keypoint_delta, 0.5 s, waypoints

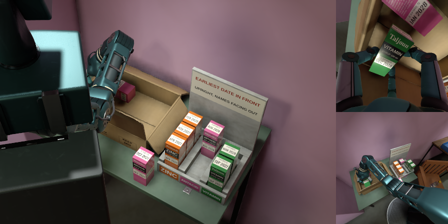R -190 1115 1043, -5 99 -9, 88 0 -48, 56, tips 0 -42 152, 29 17 151, -29 17 151. Camera 2002, 2 76 65, 100 -3 0

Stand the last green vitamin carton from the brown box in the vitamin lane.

R613422367580487589547485592t500515497i491495497m509495497
